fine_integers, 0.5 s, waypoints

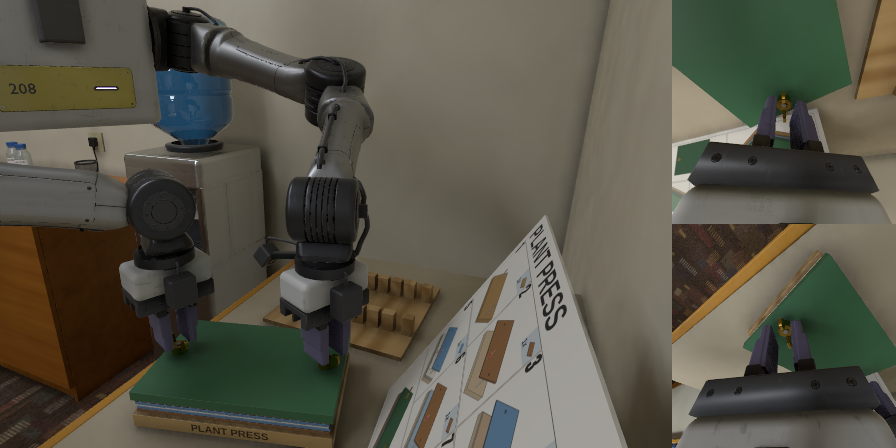R 464 4 83, 0 0 -100, -4 100 0, 20. L 614 134 86, 0 1 -100, 1 100 1, 20. Base. Camera 959 -150 392, -72 62 -32, 65 76 0
46376,374,8346,648,-31403,-6,1977,61388,13361,8575,114,31392,116,1976,0,0,0

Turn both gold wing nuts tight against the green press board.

46394,364,7981,-16843,-26512,-29,2042,61373,13311,8195,17477,26140,71,1976,-21,-19,0
